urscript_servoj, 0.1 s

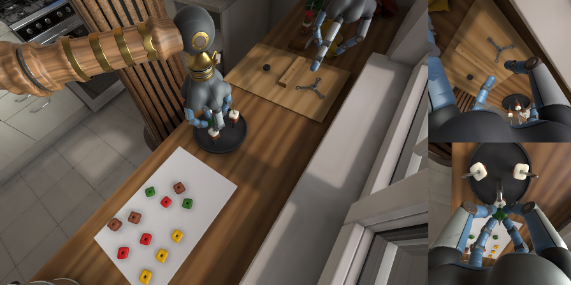R joints 41 62 -104 106 59 -86 83, 581 -93 147, 0 0 -100, 97 -23 0, 26, tips 0 -22 178, 22 0 177, 0 23 178, -24 0 177. L joints 57 83 -111 95 80 -69 -127, 675 367 198, 0 0 -100, 98 20 0, 36, tips 0 28 179, 146 0 157, 0 -28 179, -146 0 157. Torso joints 527. Camera 904 -294 637, -44 26 -86, 66 74 -11
servoj([0.7174, 1.0764, -1.8141, 1.8500, 1.0255, -1.4956, 1.4420]) # right
rq_move(221) # right
set_thumb([0.000, -0.022, 0.178]) # right
set_index([0.022, 0.000, 0.177]) # right
set_middle([0.000, 0.023, 0.178]) # right
set_ring([-0.024, 0.000, 0.177]) # right
servoj([0.9946, 1.4468, -1.9445, 1.6645, 1.3966, -1.2072, -2.2155]) # left
rq_move(208) # left
set_thumb([0.000, 0.028, 0.179]) # left
set_index([0.146, 0.000, 0.157]) # left
set_middle([0.000, -0.028, 0.179]) # left
set_ring([-0.146, 0.000, 0.157]) # left
set_torso([0.527])

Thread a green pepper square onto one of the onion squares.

servoj([0.7163, 1.0448, -1.8388, 1.8090, 0.9898, -1.4657, 1.4244]) # right
rq_move(240) # right
set_thumb([0.000, -0.017, 0.175]) # right
set_index([0.014, 0.001, 0.173]) # right
set_middle([-0.001, 0.014, 0.173]) # right
set_ring([-0.015, 0.000, 0.173]) # right
